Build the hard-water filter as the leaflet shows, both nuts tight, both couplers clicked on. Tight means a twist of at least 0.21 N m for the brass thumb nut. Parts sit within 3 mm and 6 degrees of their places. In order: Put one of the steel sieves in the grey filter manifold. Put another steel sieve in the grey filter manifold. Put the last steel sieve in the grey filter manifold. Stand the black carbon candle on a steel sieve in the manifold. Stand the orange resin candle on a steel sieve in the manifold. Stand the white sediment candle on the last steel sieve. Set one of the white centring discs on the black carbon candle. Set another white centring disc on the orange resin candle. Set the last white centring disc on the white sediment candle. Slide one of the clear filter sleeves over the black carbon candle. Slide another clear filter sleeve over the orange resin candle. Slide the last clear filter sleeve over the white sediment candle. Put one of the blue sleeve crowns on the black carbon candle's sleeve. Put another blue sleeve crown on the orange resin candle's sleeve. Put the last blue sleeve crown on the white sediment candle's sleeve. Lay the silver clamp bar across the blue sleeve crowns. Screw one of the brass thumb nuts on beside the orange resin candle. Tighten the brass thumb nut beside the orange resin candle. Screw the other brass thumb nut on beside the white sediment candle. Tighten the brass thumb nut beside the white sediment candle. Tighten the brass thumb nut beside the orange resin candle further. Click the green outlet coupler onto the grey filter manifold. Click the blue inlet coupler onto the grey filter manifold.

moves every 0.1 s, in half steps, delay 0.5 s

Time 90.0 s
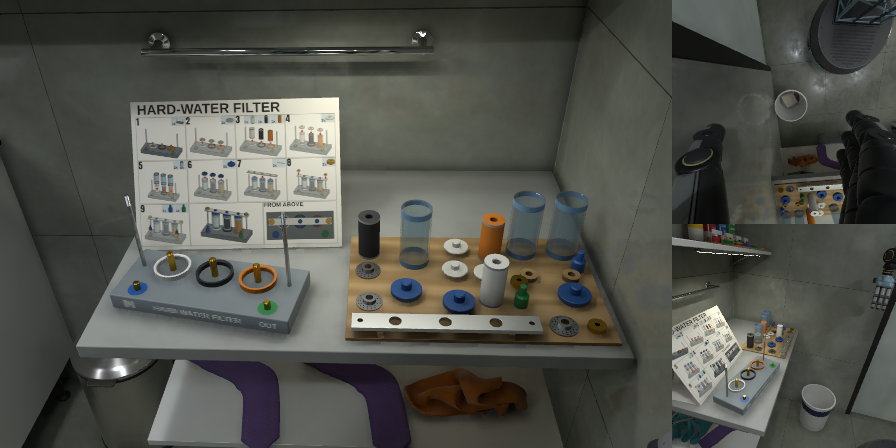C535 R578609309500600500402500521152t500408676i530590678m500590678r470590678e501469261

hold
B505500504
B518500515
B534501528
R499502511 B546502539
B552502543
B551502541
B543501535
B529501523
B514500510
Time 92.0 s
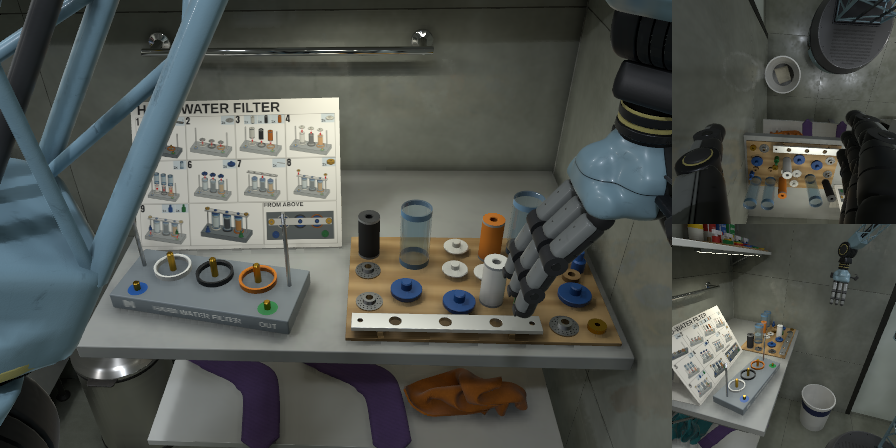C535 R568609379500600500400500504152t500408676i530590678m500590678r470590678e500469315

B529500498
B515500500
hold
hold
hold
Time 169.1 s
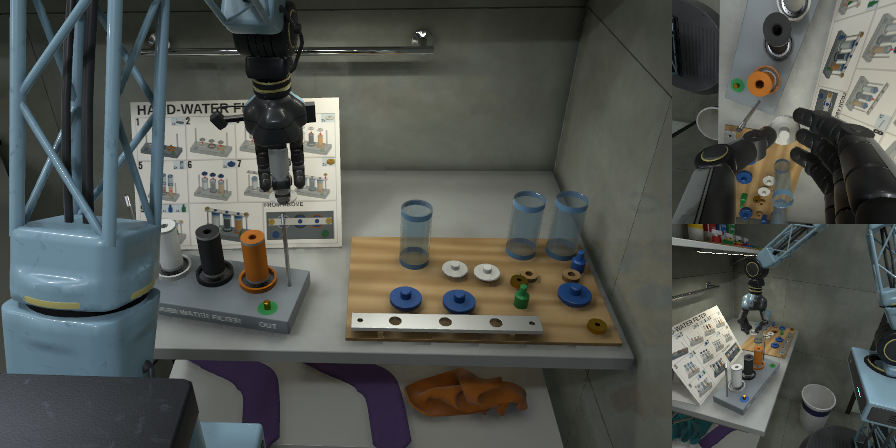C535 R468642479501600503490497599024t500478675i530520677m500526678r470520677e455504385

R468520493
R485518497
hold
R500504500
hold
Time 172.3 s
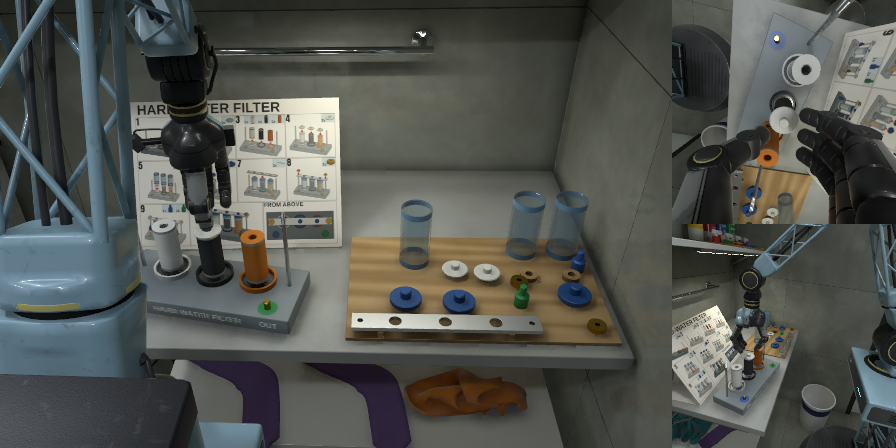C535 R441646473500600502490498600036t500469676i530528678m500529678r470529678e446503383

R623512508502508499500
R624524507502508499500
R624526507502508499500
R623526508502508499500
R623526508502508499500
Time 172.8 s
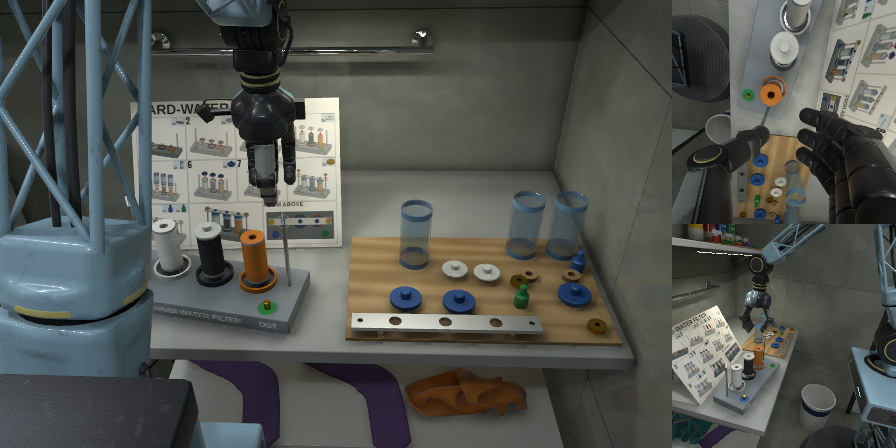C535 R471636475499600502497498600036t500469676i530528678m500529678r470529678e455502379

R623524508502508499500
R624524507502508499500
R623526505500508497500
R622528506502510499500
R617532507502508499500
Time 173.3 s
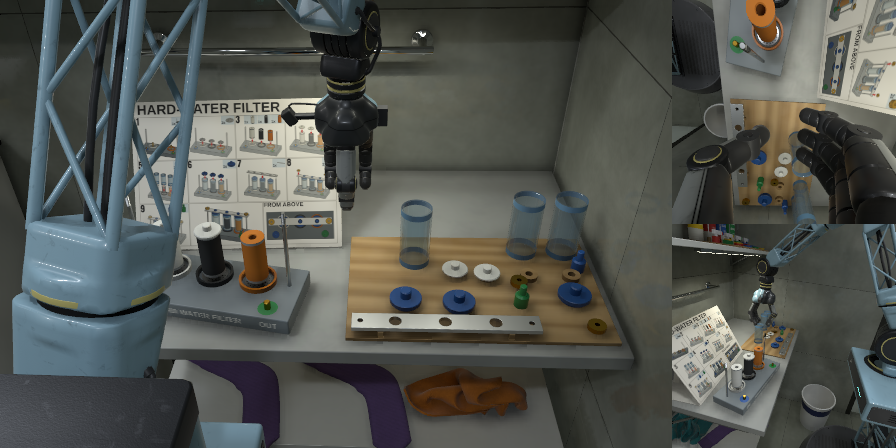C535 R503642477499600503505497600036t500469676i530528678m500529678r470529678e466507387

R609542507502508499500
R569564503
R527586501
R500594500
R496588501
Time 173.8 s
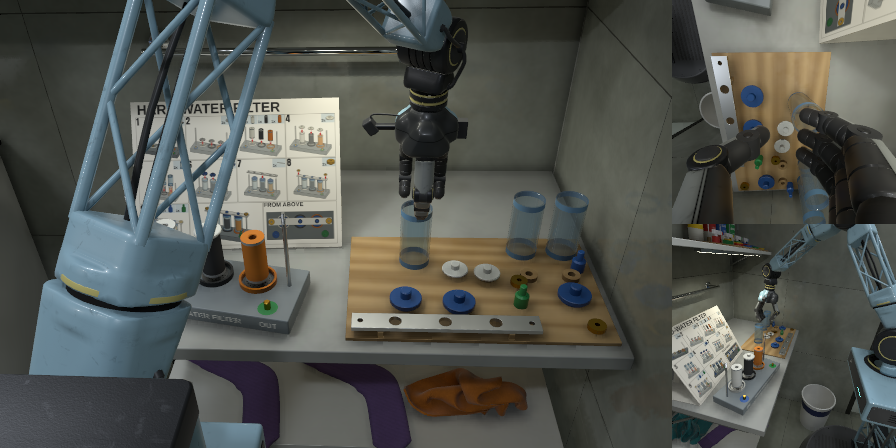C535 R535648479499600503512497599036t500469676i530528678m500529678r470529678e482516396

R497570500
R497548500
R497524500
R500508500502500499500
hold
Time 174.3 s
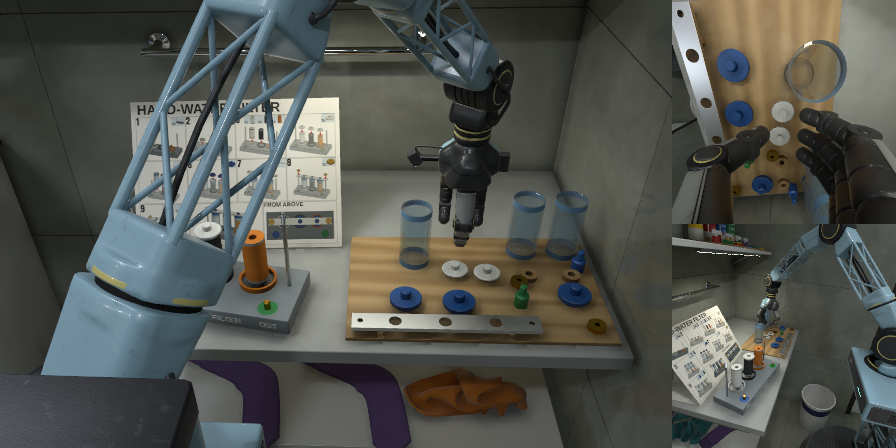C535 R550666480499600503516497599036t500469676i530528678m500529678r470529678e494528404

R500500500
hold
hold
R498518501
R498534501
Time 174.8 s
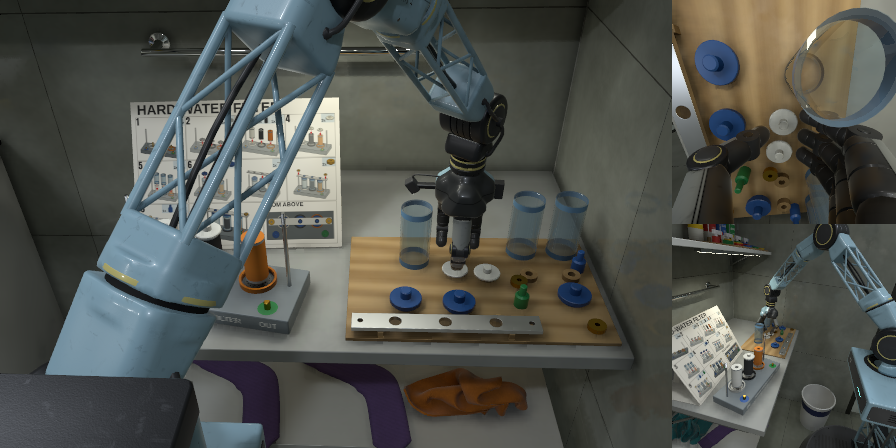C535 R550677480500600504516496599036t500469676i530528678m500529678r470529678e496532408

R498540501
R500528500
R499514498502500499500
hold
R500500500
hold
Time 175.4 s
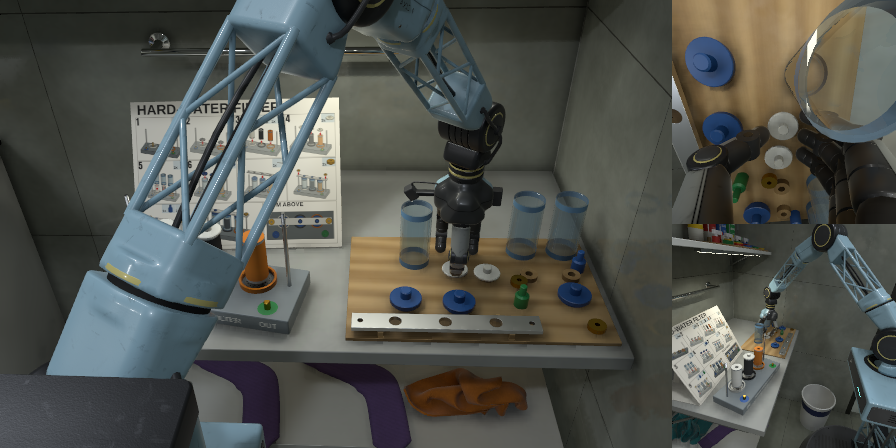C535 R550682480500600504516496599036t500469676i530528678m500529678r470529678e497534409

hold
hold
hold
Rt500503500i500497500m500497500r500497500
Rt500507500i500494500m500493500r500493500
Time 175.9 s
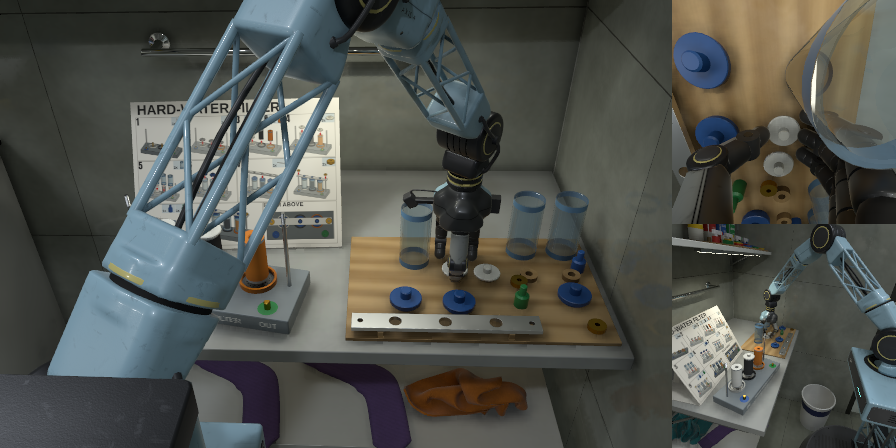C535 R550684480501600505516495599037t500469676i530528678m500529678r470529678e498536411

Rt500499500i500490500m500490500r500490500
Rt500501500i500501500m500499500r500501500
Rt500503499i500502500m500499499r500502500
Rt500506499i500503500
Rt500507498i500499499m500498499r500499499
Rt500505499m500496499
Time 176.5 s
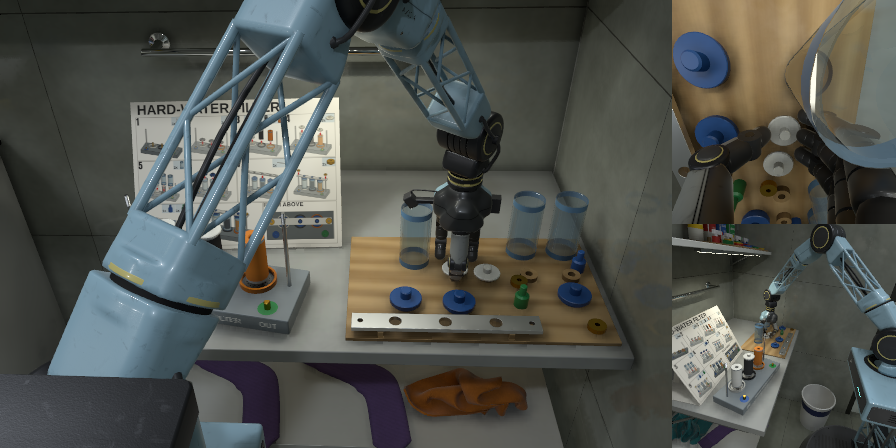C535 R550684480501600505516495599032t500471676i530525678m500526678r470525678e498536411

Rm500495499
Rt500503499i500499500r500499500
R500500500t500503499i500499500
Rt500503499i500498500r500499500
R500498500t500504499m500497499r500498500
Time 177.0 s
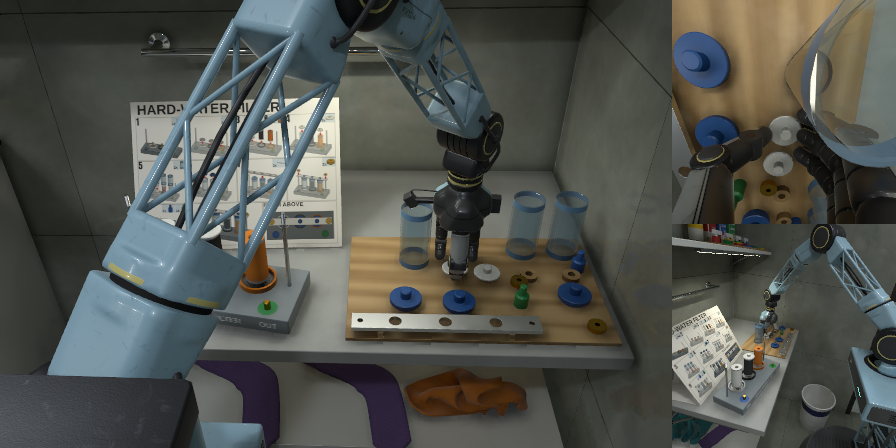C535 R550684480501600505516495599030t500473675i530524677m500527678r470524677e498536411

Rm500497499
R500484500
R499464498
R499442498
R500426500
R500418500
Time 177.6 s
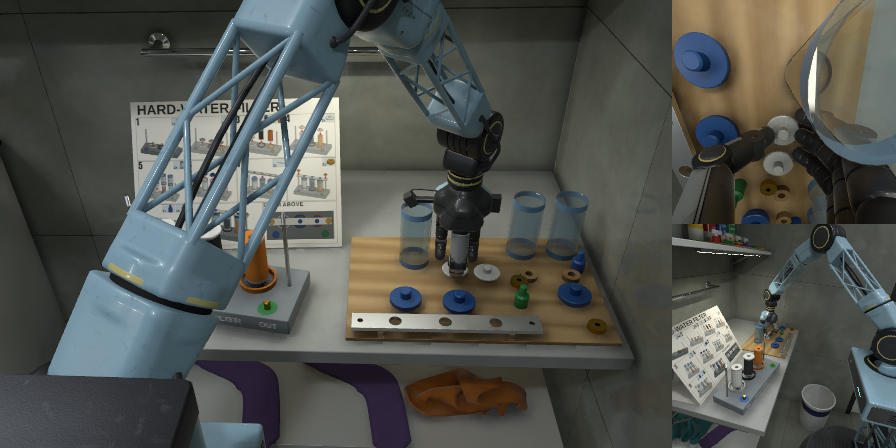C535 R550684480501600505516495599025t500476674i530522677m500524678r470523677e498535410

R500414500
R492412499
R477410498
R448422493
R410446488
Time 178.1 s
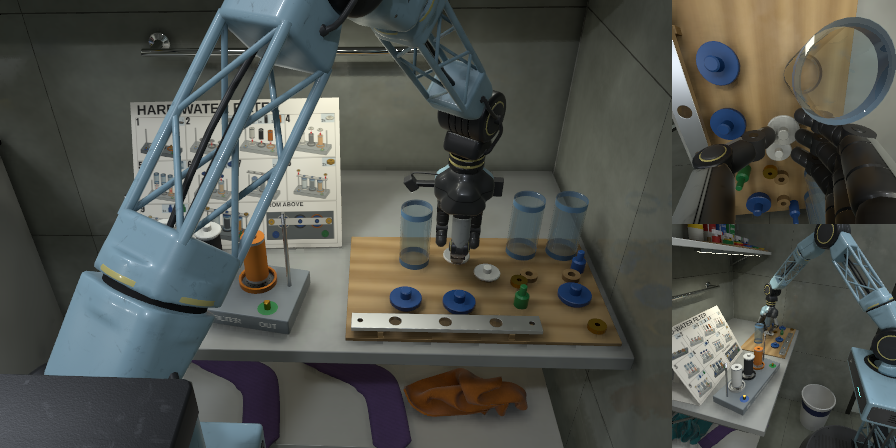C535 R550674480501600505516495599025t500477674i530521677m500525678r470521677e495530406

R383464487497500500500
R372470486
R374470485
R375472483
R376472485497500503500
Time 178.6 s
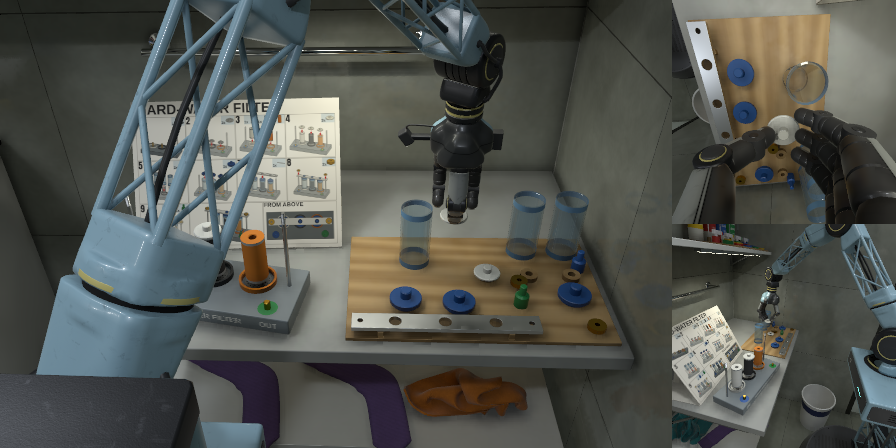C535 R545651479501600505516495599025t500477674i530521677m500525678r470521677e487519398

R374472485
R375472486
R374470485
R374476485
R374486485
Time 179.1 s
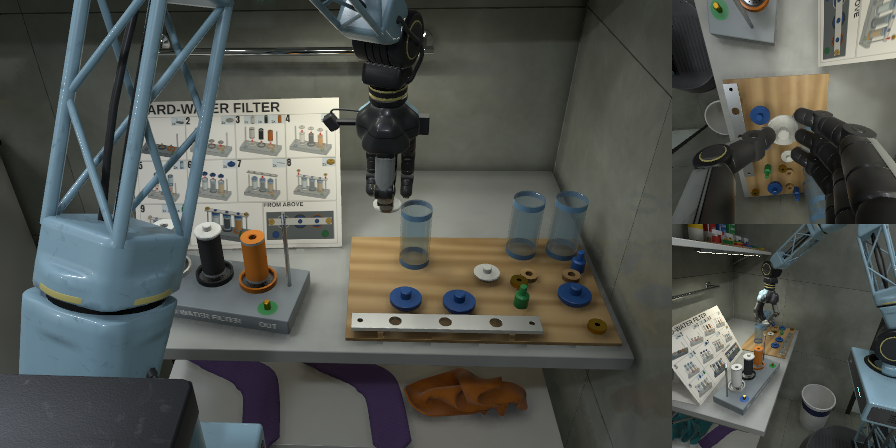C535 R514643475502600504516495599025t500477674i530521677m500525678r470521677e469508388

R385506486497500503500
R403530489
R434550492
R463558496
R483552498
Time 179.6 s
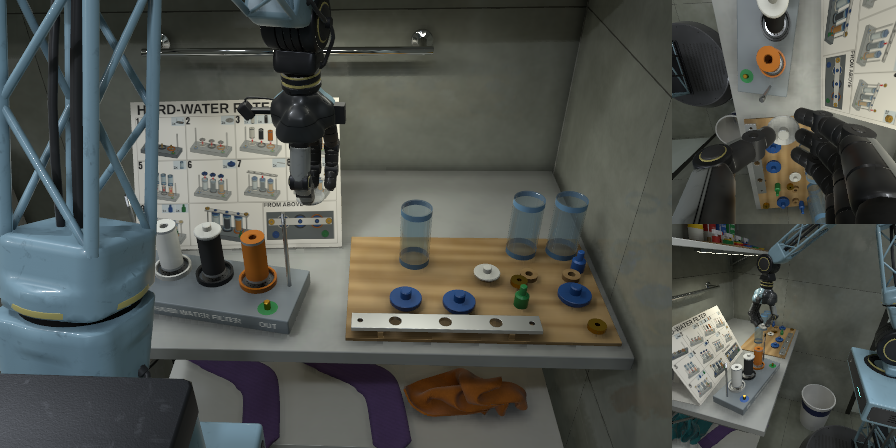C535 R481636471501600504516496599025t500477674i530521677m500525678r470521677e455501377

R493538501
R496522498
R499510498
hold
hold
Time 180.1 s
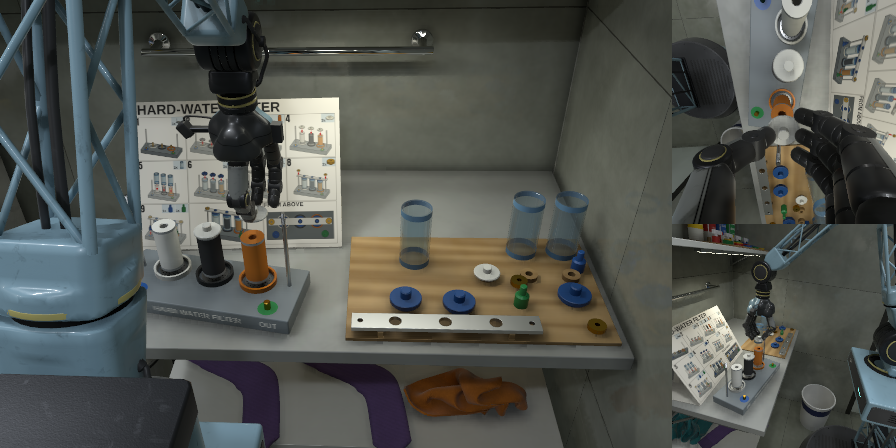C535 R459644468501600502516498599025t500477674i530521677m500525678r470521677e450501378

hold
hold
R502506499
R502510499501500502500
R502514499
R500512500
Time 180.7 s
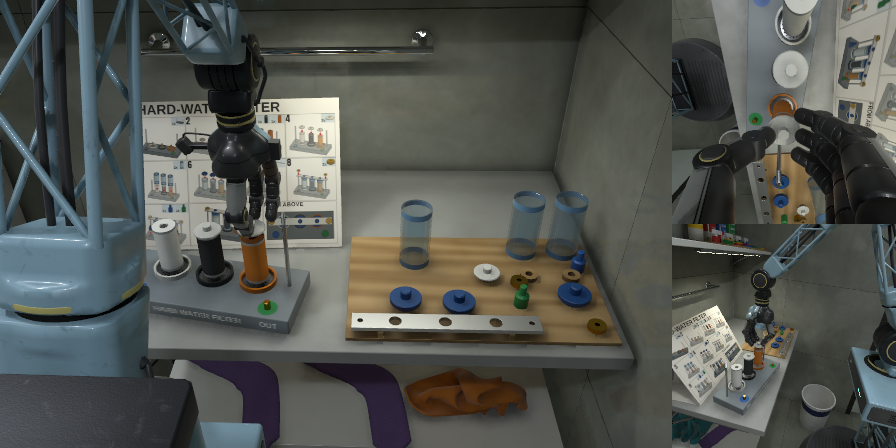C535 R458650468500600502516498599025t500477674i530521677m500525678r470521677e450502382

R500512500
R500512500
R500508500
hold
hold
hold
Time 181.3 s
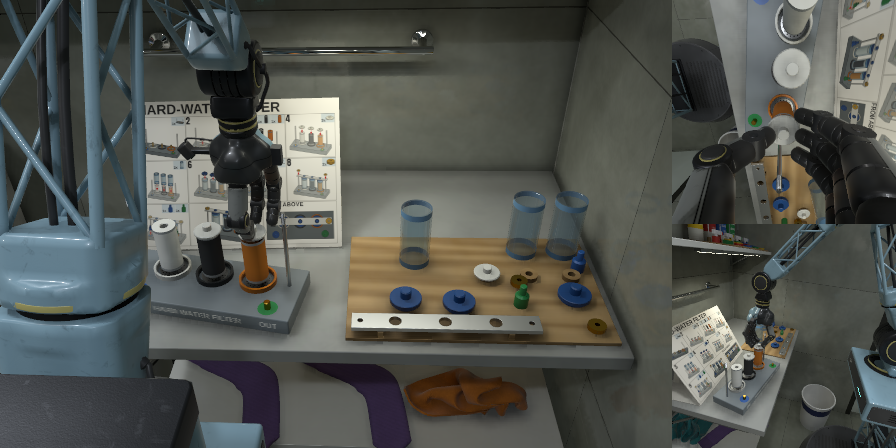C535 R458652468500600503516497599025t500477674i530521677m500525678r470521677e450503383

Rt500501500i500501500m500498499r500502500
R500502500t500494501i500507501m500504500r500508501
Rt500486501i500514501m500511500r500514501
R500500500t500483502i500515501m500513501r500514501
R500496500t500484501
R500492500t500492501m500505500r500505500
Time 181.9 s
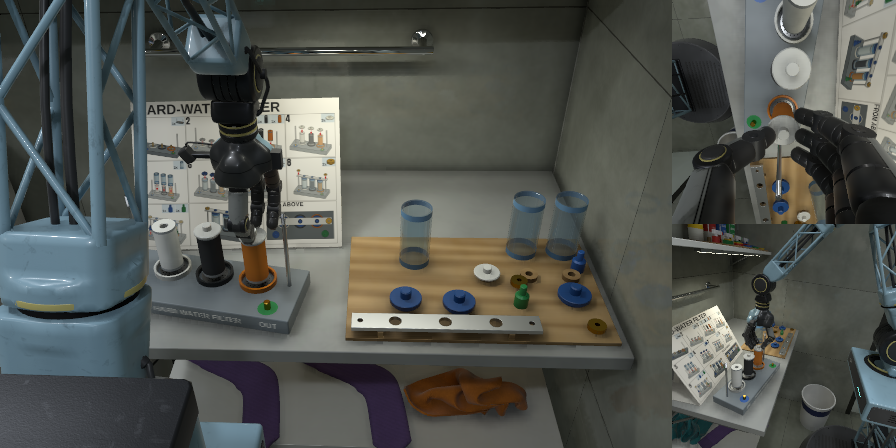C535 R458654468500600503516497599025t500477674i530521677m500525678r470521677e450503384

R502476499t500497500
R507458499
R533438502500498500500
R562430506500496500500
R592446508498494501500
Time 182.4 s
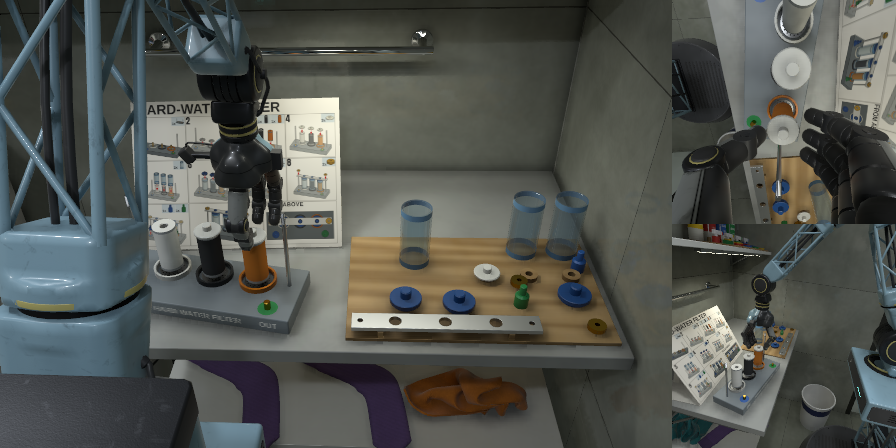C535 R458654468500600503516497599051t500462676i530536678m500536678r470536678e450503384

R608468509498494501500
R617498510497494500500
R620514508499494498500
R620522508499494498500
R618522509499494498500
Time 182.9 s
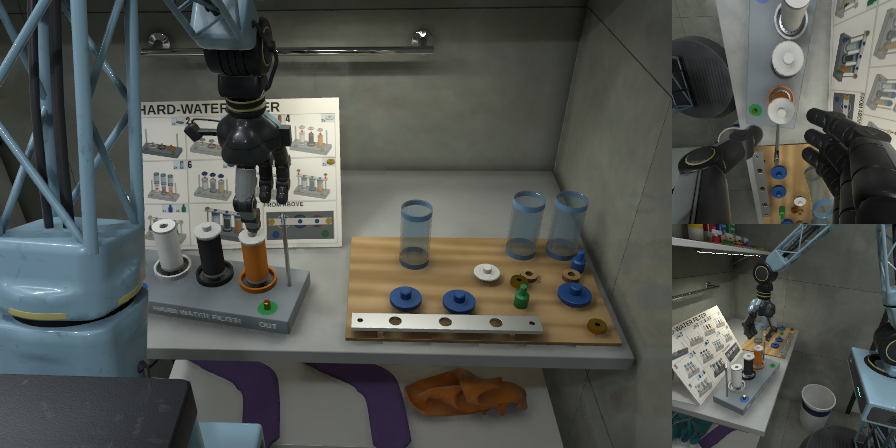C535 R464642468500600503514497599055t500459676i530538678m500538678r470538678e451501377

R618524509499494498500
R618524509502492499500
R618524509502494499500
R618524509500494497500
R618524509500494497500
